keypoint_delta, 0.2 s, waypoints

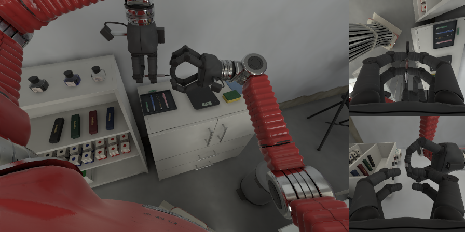R -16 264 384, -100 0 -4, 0 -100 1, 21, tips 18 -19 130, 18 18 130, -18 18 130, -18 -18 130. L -76 272 364, -3 100 -1, -4 0 100, 0, tips 18 9 130, 18 -8 130, -18 -9 130, -18 9 130. Camera 1489, 0 77 63, 100 0 0

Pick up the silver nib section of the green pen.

R499500500501495500501504500t500499500i500500500m500500500r500500500 L517500501502499495501499504t500497498i500504497m500505497r500494496
